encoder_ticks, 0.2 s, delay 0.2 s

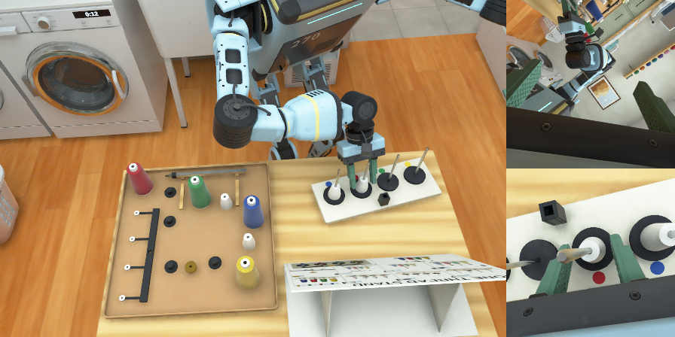R joints 116 30 -100 113 -127 85 100, 533 -116 58, 49 -10 -87, -21 -98 0, 46. L joints 116 28 -57 41 135 -104 51, 616 184 317, -27 -89 -38, 50 -46 73, 110. Torso joints 384. Base. Camera 954 -587 1008, -52 20 -83, 44 89 -6
3363,2389,911,3335,606,3010,3183,46,3364,2364,1394,2515,3582,862,2632,110,384,0,0,2048

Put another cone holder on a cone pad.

3379,2393,927,3373,626,3042,3200,46,3364,2365,1395,2517,3582,863,2633,110,384,0,0,2048
